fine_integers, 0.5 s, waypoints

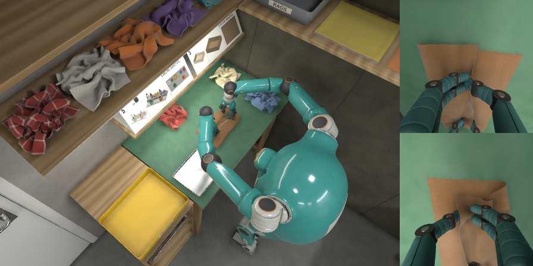R 520 -260 21, -4 3 -100, -100 -1 4, 15, tips 0 -16 145, 12 15 146, -12 15 146. L 511 -99 24, -9 -18 -98, 100 0 -9, 0, tips 0 4 143, 12 -2 144, -12 -6 145. Base. Camera 65 607 1422, 31 -41 -86, -78 -62 1
51976,-26036,2059,22270,-22041,-698,1458,0,-1649,14522,1152,1517,14649,-1151,1522,14616,51092,-9890,2396,21607,21741,-2879,0,0,426,14256,1151,-229,14367,-1151,-567,14469,0,0,0

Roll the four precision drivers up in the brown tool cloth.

52063,-26934,2076,22326,-22092,-79,1531,0,-1721,14599,1152,1517,14653,-1152,1539,14613,51061,-9896,2395,21610,21742,-2883,0,0,-898,13522,1152,622,13974,-1152,654,13864,-21,0,0
